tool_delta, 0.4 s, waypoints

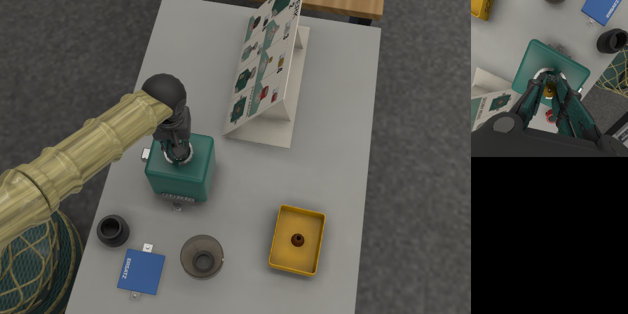R -133 1064 478, 1 100 0, -100 1 -1, 21. Camera 1275, 0 92 39, 100 0 0

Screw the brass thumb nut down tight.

R500500499500500500514
